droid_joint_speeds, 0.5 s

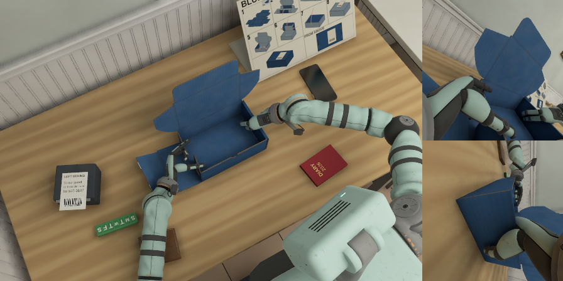R joints 59 53 -54 94 84 -43 -38, 596 -123 27, 54 1 -84, 6 100 5, 8, tips 11 31 104, 18 48 104, 3 54 104. L joints 31 38 -25 94 107 -26 32, 566 95 78, 4 -99 -15, -100 -4 -2, 55, tips 14 7 104, 13 -84 105, 5 -37 62. Torso joints 196. Base. Camera 80 271 1323, 37 -18 -91, -47 -88 -2

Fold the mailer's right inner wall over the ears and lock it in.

[-0.09, -0.03, 0.00, -0.02, -0.07, 0.11, -0.15, 1.00, 0.009, 0.046, -0.031, -0.001, -0.027, -0.015, 0.000, -0.016, -0.007, 0.01, 0.00, 0.00, -0.01, 0.00, 0.00, 0.00, 0.33, -0.003, -0.002, -0.001, -0.001, -0.002, -0.001, 0.000, 0.000, 0.000, -0.001, 0.000, 0.000, 0.000]
